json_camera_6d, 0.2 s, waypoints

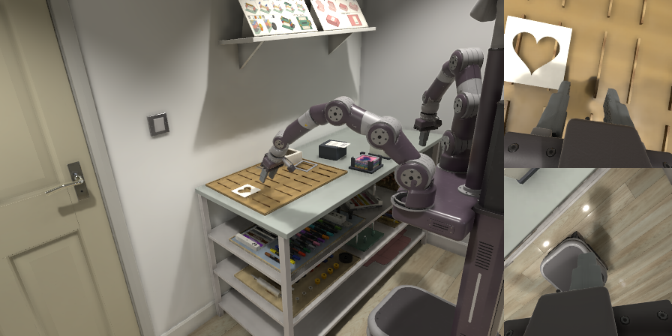R 819 -119 1557, 5 89 46, 97 -15 17, 0. L 67 42 1456, -25 69 68, 76 -30 58, 45. Base. Camera 1445, -8 -93 -37
{"right": {"position": [0.819, -0.119, 1.557], "rotation": [-0.217, -0.440, 0.871, 0.975, -0.147, 0.168], "gripper": 0.000}, "left": {"position": [0.067, 0.042, 1.456], "rotation": [-0.604, -0.656, 0.453, 0.758, -0.297, 0.581], "gripper": 0.045}, "base": [0.000, 0.000, 0.000]}

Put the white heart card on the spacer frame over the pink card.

{"right": {"position": [0.819, -0.119, 1.557], "rotation": [-0.220, -0.441, 0.870, 0.974, -0.151, 0.170], "gripper": 0.000}, "left": {"position": [-0.012, 0.063, 1.438], "rotation": [-0.603, -0.663, 0.444, 0.756, -0.296, 0.584], "gripper": 0.045}, "base": [0.000, 0.001, 0.000]}
